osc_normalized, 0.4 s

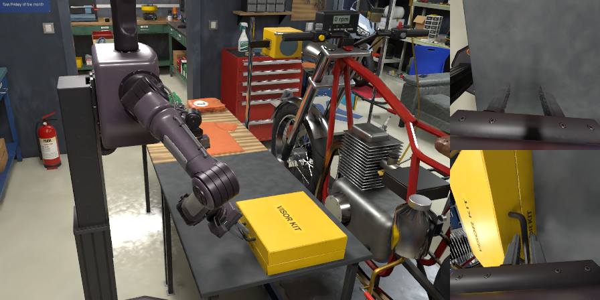R 378 -202 64, 71 0 -71, -71 1 -71, 15. L 328 219 132, 8 0 -100, 100 -2 8, 51. Base. Camera -53 -1237 897, 30 86 -42, 95 -31 2

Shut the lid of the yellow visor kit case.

[-0.104, -0.004, 0.109, -0.009, 0.012, 0.000, 0.58, 0.000, 0.000, 0.000, 0.000, 0.000, 0.000, 0.08, 0.000, 0.000, 0.000]
